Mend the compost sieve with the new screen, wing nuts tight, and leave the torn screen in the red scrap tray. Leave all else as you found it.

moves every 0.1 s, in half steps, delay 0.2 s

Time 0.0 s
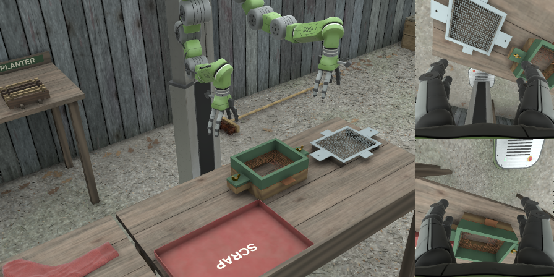C532 R505746674500600500560500580126t518426647i518574647m482574647r482426647e477707742 L614714685500600500440500420126t518574647i518426647m482426647r482574647e576668751

R500498502 L499498504
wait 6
B500499499
B503493493
B509483484
Re501516496 B515471473
B519461463
B521454456
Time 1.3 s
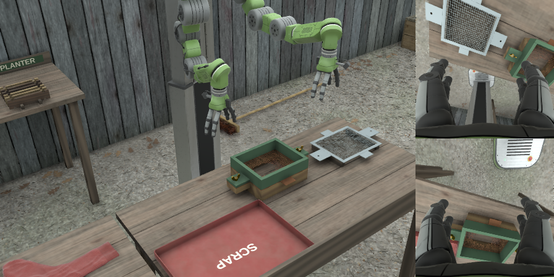C532 R500745670500600499563501578126t518426647i518574647m482574647r482426647e475707739 L611713679500600499437499422126t518574647i518426647m482426647r482574647e575668745

B524448451
Re500514500 B525446449
B524447450
Re501516496 B522451453
Re501516494 B520456458
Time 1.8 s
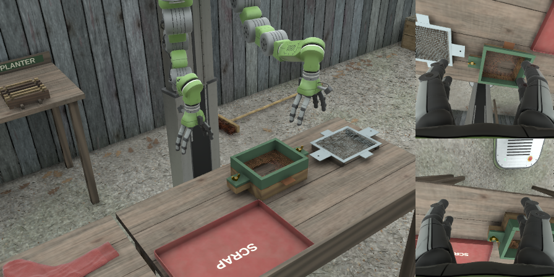C532 R471747640500600501575500566126t518426647i518574647m482574647r482426647e461708715 L581714628500600501425500434126t518574647i518426647m482426647r482574647e560668705

B516465466
B512474475
Re502516492 B507486486
R506496510
hold
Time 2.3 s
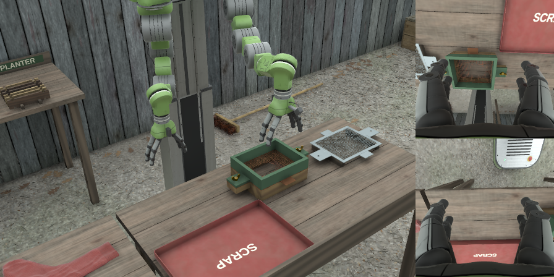C532 R447747623500600501583499556126t518426647i518574647m482574647r482426647e444708698 L555714598500600501417501444126t518574647i518426647m482426647r482574647e541668673

hold
hold
hold
hold
hold
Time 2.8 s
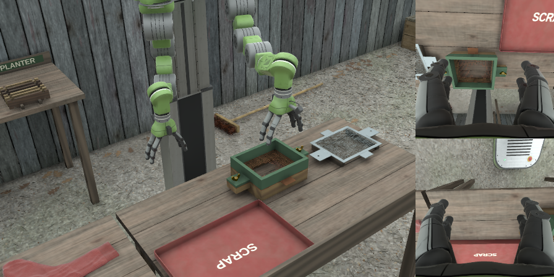C532 R447746625500600500583500555126t518426647i518574647m482574647r482426647e444708697 L555714599500600500417500445126t518574647i518426647m482426647r482574647e540668672

R500498502
hold
hold
R514496503500498500500t500505500i500495500m500495500r500505500 L506502516500498500500t500495500i500505500m500505500r500495500
R525496498500496500500t500510500i500490500m500490500r500510500 L510506525500496500500t500489500i500511500m500511500r500489500
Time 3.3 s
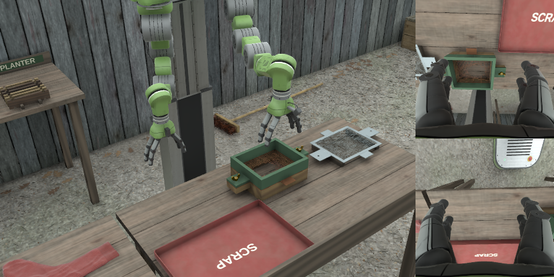C532 R446746623500600500583500555126t518426647i518574647m482574647r482426647e444708697 L554714597500600500417500445126t518574647i518426647m482426647r482574647e540668672

R546492491500492500500t500512500i500489500m500489500r500511500 L520514544500492500500t500488500i500512500m500512500r500488500
R566486490500490500500t500510500i500489500m500489500r500511500 L532520563500488500500t500490500i500511500m500511500r500489500
R587482489500486500500t500507500i500489500m500489500r500511500 L540526580500486500500t500493500i500511500m500511500r500489500
R600480488498484500500t500505500i500489500m500489500r500511500 L545528594500484500500t500495500i500511500m500511500r500489500
R604480487499484498500t500505500i500489500m500489500r500511500 L548530598502484500500t500495500i500511500m500511500r500489500
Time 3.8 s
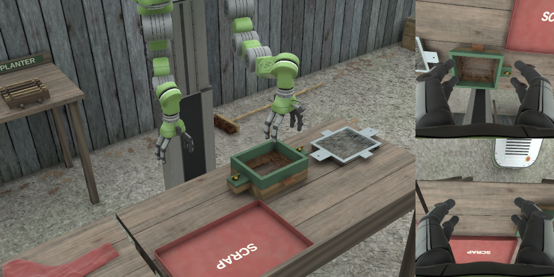C532 R458744621500600501580500560104t518440647i518560647m482560647r482440647e443707693 L559717608500600500421500439104t518560647i518440647m482440647r482560647e541675679

R605480485500484498500t500506500i500489500m500489500r500511500 L548532596502484500500t500494500i500511500m500511500r500489500
R603480482500482498500t500507500i500489500m500489500r500511500 L549532594502484500500t500493500i500511500m500511500r500489500
R601480482499482498500t500508500i500489500m500489500r500511500 L547532594502482500500t500492500i500511500m500511500r500489500
R603480484499484498500t500509500i500489500m500489500r500511500 L547532594502482500500t500491500i500512500m500512500r500488500
R600480486499484498500t500509500i500488500m500488500r500512500 L547532594502484499500t500491500i500512500m500512500r500488500
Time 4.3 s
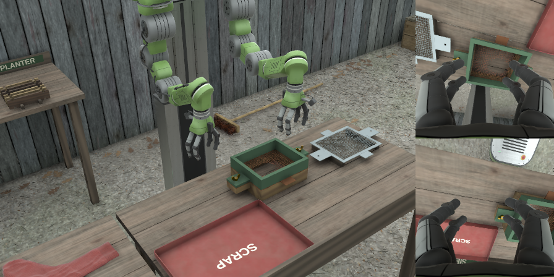C532 R484740617499600501570500571081t518448647i518545647m482545647r482455647e450704680 L571725631500600499430499429081t518552647i518455647m482455647r482545647e544688699

R590482485499486498500t500509500i500488500m500488500r500512500 L542528587502486499500t500491500i500512500m500512500r500488500
R577484488499488498500t500509500i500489500m500489500r500511500 L534524572502486500500t500491500i500511500m500511500r500489500
R554488491499490498500t500512500i500494500m500494500r500506500 L524518551502490500500t500488500i500506500m500506500r500494500
R530492495t500512499i500495499m500496499r500505499 L515510532502494500500t500488500i500504500m500504500r500496500
R513494497500498498500t500502499i500497499m500497499r500503499 L504504516t500498499i500503499m500503499r500497499
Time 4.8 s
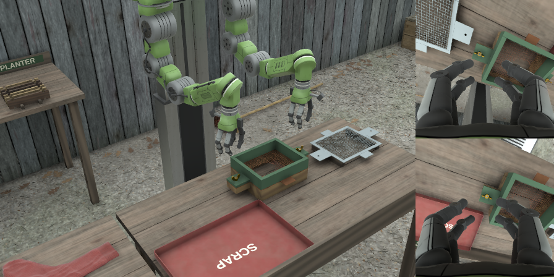C532 R511735613499600500559500581048t518463647i518527647m482527647r482473647e463700668 L583733655500600499442499419047t518537647i518473647m482473647r482527647e544696717

Rt500508497i500484495m500484495r500516495 L499500506t500491497i500515495m500515495r500485495
Rt500502500i500499500m500499500r500501500 Lt500497500i500501500m500501500r500499500
Rt500503501 Lt500492499i500508498m500508498r500492498
Rt500502501i500507502r500493502 Lt500484496i500518493m500518493r500482493
Rt500509498i500488496m500488496r500512496 Lt500500501i500495501m500495501r500505501
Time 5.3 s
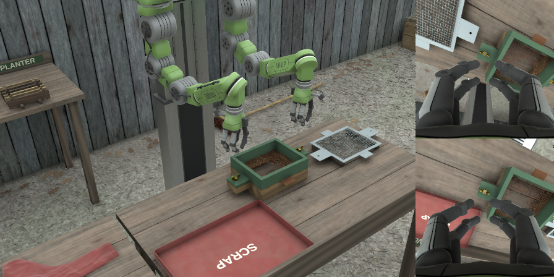C532 R514735612500600500557500582028t518474646i518518645m482518645r482482645e466699666 L584735658500600500443500418027t518525646i518482645m482482645r482518645e544697719

R497498503t500502500i500502500m500501500r500498500 Lr500511503
R495498503m500503501
hold
Ri500504501r500496501
hold
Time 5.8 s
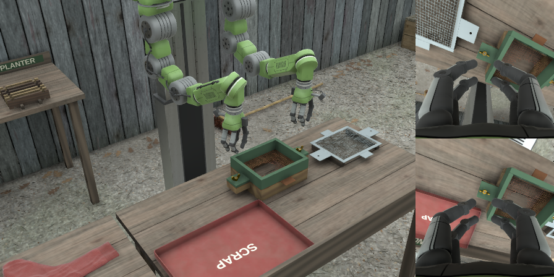C532 R514734612500600500557500582029t518477646i518522646m482521646r482478646e466699666 L584735658500600500443500418030t518524647i518478646m482478646r482523646e544697719

hold
R500504502 L500502502
R500516502e502516499 L500514502e500516498
R498530501e502532499 L498530501e500532498
R498544501e500546498 L498546501e500544500
R500550500e502550499 L498550501e500548500
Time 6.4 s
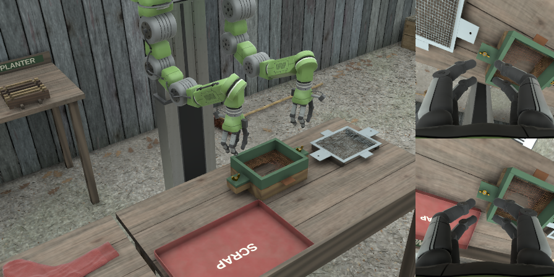C532 R514737612500600500557500582032t518476646i518524646m482524647r482476646e466701666 L584737658500600500443500418031t518524647i518477646m482477646r482524647e544698719

R500548502e502548499 L500548502e500548498
R498544501e500546500 L500544502e500546498
R498542501e500544498 L499540504e500544498
R498534501e502538499 L497534503e500540498
R498522501e503528497 L498524501e503530497
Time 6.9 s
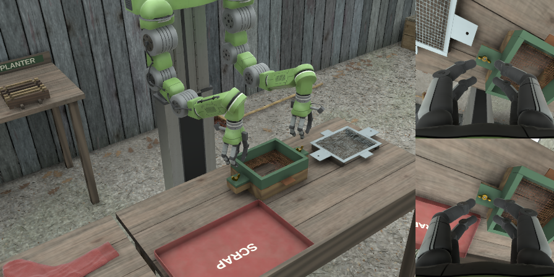C532 R514750612500600500557500582032t518476646i518524646m482524647r482476646e466714666 L584750658500600500443500418031t518524647i518477646m482477646r482524647e544711719

Re502512499
R500500502e502502499 Le503502497
Re502500500
hold
Re502502499 Le502500499
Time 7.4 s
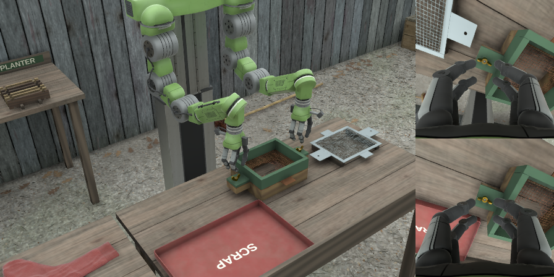C532 R514755612500600500557500582032t518476646i518524646m482524647r482476646e466720666 L584754658500600500443500418031t518524647i518477646m482477646r482524647e544717719

hold
hold
R498502501t500503500i500497500m500496500r500503500 L500502502t500495499i500503500m500503500r500496500
R498506501t500505500i500496500m500495500r500504500 L500506502t500494499i500504500m500504500r500495500
R498512501i500496500m500495500r500504500e500502502 L498512501t500494500i500504500m500504500r500495500e498500501
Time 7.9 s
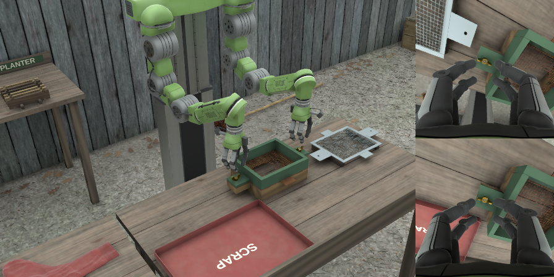C532 R514755612500600500557500582032t518476646i518524646m482524647r482476646e466720666 L584754658500600500443500418031t518524647i518477646m482477646r482524647e544717719

R500516502t500504500i500496500m500495500r500504500e498504501 L498516501t500496500i500504500m500504500r500495500e497504503
R500520502t500504500i500496500m500495500r500504500e500510500 L498520501t500496500i500504500m500504500r500495500e497510503
R500522502t500504500i500496500m500495500r500504500e500512502 L499522504t500495500i500504500m500504500r500495500
R498520501t500504500i500496500m500495500r500504500e497506505 L500520502i500504500m500504500r500495500
R498520501t500504500i500496500m500495500r500504500 L500520502t500496500i500504500m500504500r500495500
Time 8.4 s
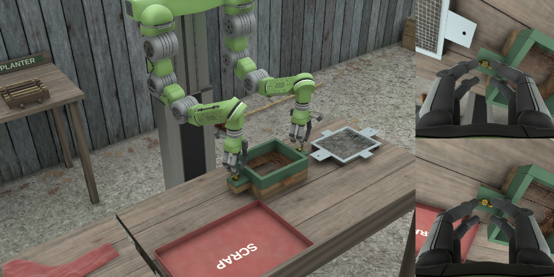C532 R514759612500600500557500582019t518483646i518518646m482516647r482482646e466721666 L584759658500600500443500418017t518516646i518483646m482483646r482516647e543718720

R500520502t500504500i500496500m500495500r500504500 L498520501t500495500i500504500m500504500r500495500
R500520502t500504500i500496500m500495500r500504500 L498520501i500504500m500504500r500495500
R498518501t500504500i500496500m500495500r500504500 L500518502t500495500i500504500m500504500r500495500
R498516501t500504500i500496500m500495500r500504500 L500516502t500495500i500504500m500504500r500495500
R498512501t500504500i500495500m500496500r500504500 L500514502i500504500m500504500r500495500
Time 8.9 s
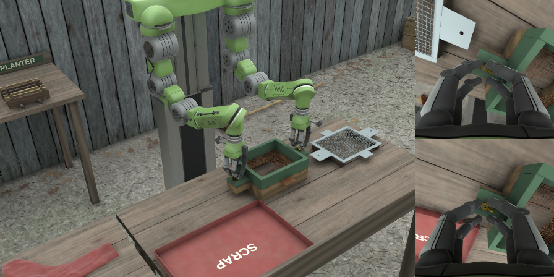C532 R514765612500600500557500582007t518490646i518512646m482509647r482488646e465724667 L584765658499600500443500418005t518509646i518488646m482488646r482510647e543722720

R500508502t500504500i500495500m500497500r500505500 L498508501i500504500m500504500
Rt500503500i500495500r500505500 Li500505500m500505500
Rt500501500i500498500m500498499r500503500 Lt500498499i500503499m500503499r500496498
Rt500505498i500493497m500492496r500507497 Lt500492496i500510495m500510495r500488494
Ri500494497m500493497r500506497 Lt500495498i500505497m500505497r500493497
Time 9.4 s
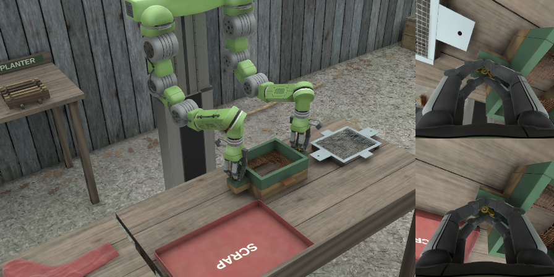C532 R514768612500600500557500582000t518494647i518508647m482506647r482492647e465726667 L584768658500600500443500418000t518506647i518492647m482492647r482506647e543723721

Rt500504498 L500498502500496500500m500505498
L500498502500476500500
L500500502500450498500
L500498502500418498500i500505498m500505498
Ri500495498r500505498 L498498501500394500500r500495498
L498500501500384500500m500504498
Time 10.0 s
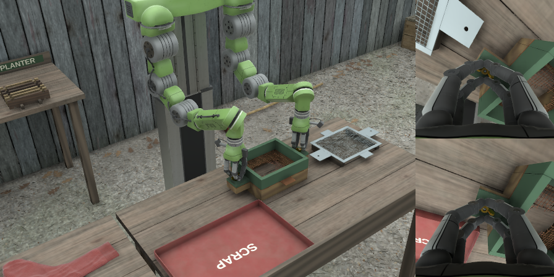C532 R514768612500600500557500582000t518495646i518507647m482505647r482493647e465726667 L584768658500600500467500406000t518504647i518492646m482492647r482504647e543724721

Rr500504498 L500500502500382500500t500497499
L500498502500380500500t500497498i500504498
R498500501500494500500t500503499m500495498 L500498502500380500500e503506495
R498500501500474500500i500496498 L500500502500382500500e501498496
R500498502500450500500e500496500 L500500502500382500500r500496498e500494500
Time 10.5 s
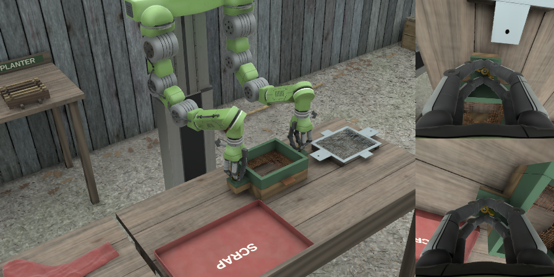C532 R514768612500600500557500582000t518495646i518507647m482505647r482492647e465726667 L584767658500600500569500428000t518505646i518492646m482492646r482504647e543728720

R500498502500420500500t500503498m500495497 L498498501500382500500
R500498502500396500500 L500498502500382500500t500498499
R500498502500384500500t500507496i500489494m500489494r500512494 L500500502500382500500m500504498
R500498502500382500500t500513494i500481490m500481490r500519490 L500500502500382500500
R498498501498382500500t500515492i500478488m500478487r500523488 L500498502500382500500r500497498
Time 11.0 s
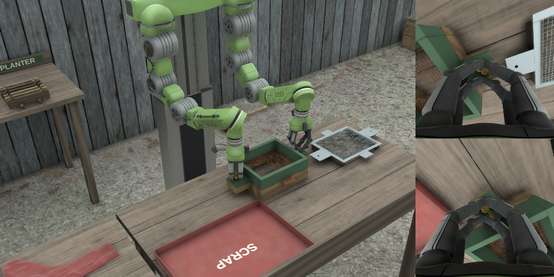C532 R514768612500600501491499600000t519495646i518507646m482504646r482492647e464724668 L584767658500600500595500531000t518505646i518492646m482491646r482504646e543729719

R498500501498382500500 L500498502500380500500i500504499
R498500501500382500500 L500500502500380500500
R498500501500382500500t500515492i500478488m500478488 L500500502500380500500
R498500501500382500500 L500498502500382500500i500504498
R498500501500382500500 L500498502500382500500
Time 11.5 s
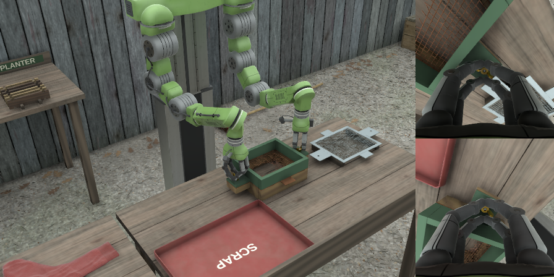C532 R514767612500600500407500537000t519496646i518506646m482503646r482493646e464719669 L584767658500600500514500599000t518505646i518492646m482491646r482504646e544733718

R498500500500382500500r500523488 L500500502500382500500
R498500500500382500500 L500500502500380500500
R498498500500382498500 L500498502500380500500
R498498500500386498500 L500498502500386500500
R498500501500406500500 L500500502500406500500i500503499
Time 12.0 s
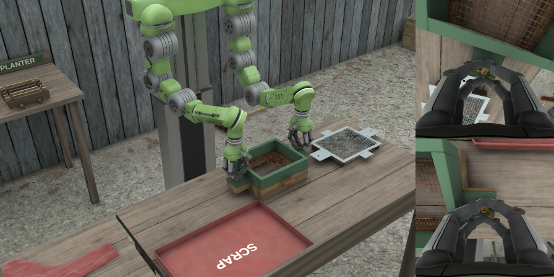C532 R514767612499600500419500441000t519496646i518506646m482503646r482493646e463714669 L584767658500600500424500565000t518505646i518492646m482491646r482504646e544733718

R500500502500432500500 L500498502500432500500
R500500502500464500500t500512494i500481491m500481490r500520490 L499498504500464500500
Rt500511495i500483492m500484491r500518491
Rt500509496i500485493m500486493r500516493
Rt500508496i500487494m500488494r500513494
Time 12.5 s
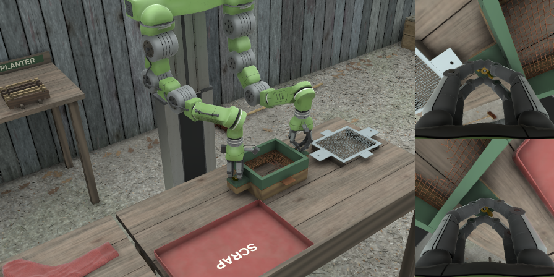C532 R514767612500600500481500402000t519496646i518507646m482503646r482493646e463711669 L584767658500600500400500495000t518505646i518492646m482492646r482504646e544732718

R500498502500506500500t500506497i500489495m500490495r500511495 L498498501498504500500
R500492502500532500500 L498494501498526500500
R500486502500566500500 L500488502500552500500
R498480501498594500500t500508497i500488495m500488495r500512495 L500480502500584500500
R498480501498610500500t500509496i500486494m500486493r500515493 L500478502500606500500
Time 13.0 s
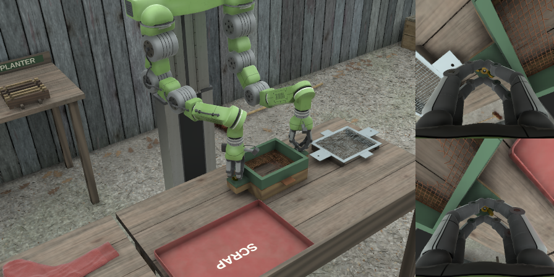C532 R514766612500600500464500407000t519495646i518507646m482504646r482492646e463711669 L584767658500600500400500509000t518505646i518492646m482492646r482504646e544732718

R500488502500618500500t500511495i500484492m500484492r500517492 L498484501500616500500
R500494502500618500500t500512494i500481491m500482490r500519491 L498494501500618500500
R500498502500618500500t500514493i500479489m500480488r500521489 L498498500500620500500m500503499
R500498500500620500500t500515492i500477488m500477487r500523488 L500500500500620500500
R498500501500620500500t500512493i500482490m500482489r500519490 L500500502500618500500
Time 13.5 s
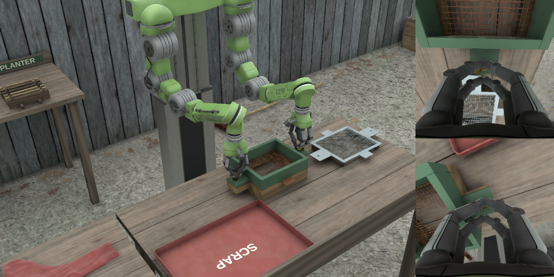C532 R514763612500600500401500484000t519496646i518506646m482504646r482493646e464715669 L584763658500600500455500589000t518505646i518492646m482492646r482504646e544726719

R498500501500618500500t500505497i500492496m500492496r500508496 L500498502498618500500m500503498r500497498
R498498501500618500500t500501498i500497498m500497498r500503498 L498498501498618500500
R500498502500618500500t500501499m500497498 L498498501500618500500
R500500502500620500500i500497499 L498498501500620500500m500503499
R500500502500620500500i500497499 L500500502500620500500r500497499
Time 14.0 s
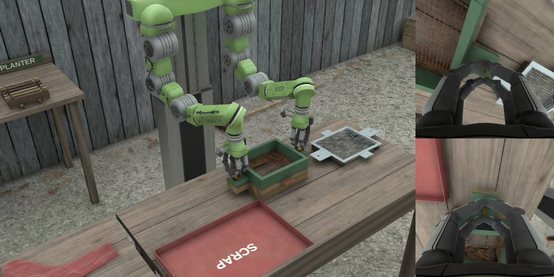C532 R514763612500600500443500582000t519494646i518507646m482504646r482492646e464720668 L584763658500600500561500580000t518505646i518492646m482491645r482505646e543722720

R498498501500618500500 L500498502500618500500
R498498500500618500500 L498498501500618500500
R498500501500620500500 L498498501500620500500
R500498502500618500500 L500500502500620500500
R500498502500618500500r500503499 L500498502498618500500
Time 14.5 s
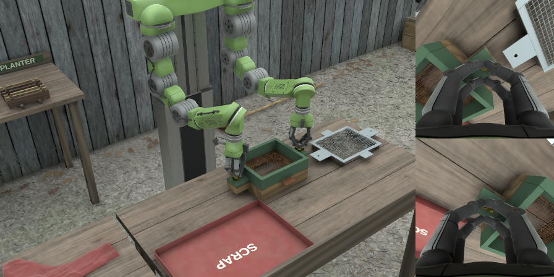C532 R514763612500600500550500587000t519494646i518507646m482505646r482492646e465725667 L584763658499600500598501479000t518505646i518492646m482491646r482505646e542717721

R500500502500620500500 L500498502498618500500
R500500502500618500500m500497499 L498498501500618500500
R500498502500618500500 L498498501500620500500m500504499e498470501
R498498501500618500500m500497498 L498500501498620500500
R498498501500618500500 L500498502498618500500r500496499e500492502
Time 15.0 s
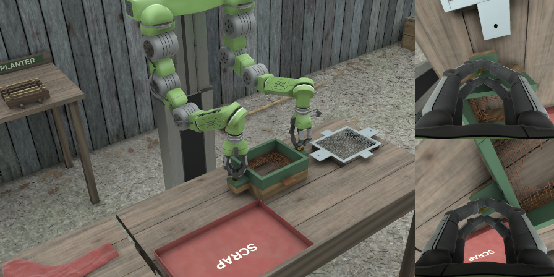C532 R514764612500600500600500504000t519494646i518507646m482505646r482492646e466729666 L584763658500600500535500406000t518505646i518492646m482491646r482505646e542712722

R498498501500620498500 L500498502500618500500e500504498
R500498502500620498500 L500498502500618500500e500504498
R500498502500620500500 L498500501500620500500
R498498501500616500500 L498498501500616500500
R498500501500602500500 L498498501500596500500
